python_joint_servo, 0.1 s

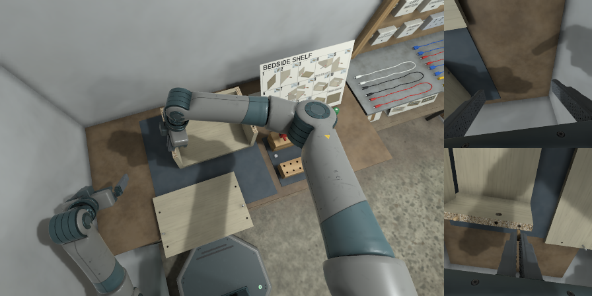R joints 72 22 -83 89 81 -74 -25, 630 4 1056, 0 30 -95, -100 0 0, 6. L joints 10 3 1 129 4 -103 2, 572 257 1037, 57 0 -82, 0 100 0, 128. Torso joints 921. Base. Camera 301 -80 1810, 33 -11 -94, -32 -95 0
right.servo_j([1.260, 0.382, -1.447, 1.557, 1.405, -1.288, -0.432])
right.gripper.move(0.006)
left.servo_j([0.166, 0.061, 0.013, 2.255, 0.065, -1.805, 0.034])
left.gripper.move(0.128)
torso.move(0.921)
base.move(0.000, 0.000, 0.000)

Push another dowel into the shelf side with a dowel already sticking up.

right.servo_j([1.244, 0.384, -1.451, 1.549, 1.395, -1.275, -0.442])
right.gripper.move(0.000)
left.servo_j([0.167, 0.061, 0.013, 2.254, 0.066, -1.807, 0.034])
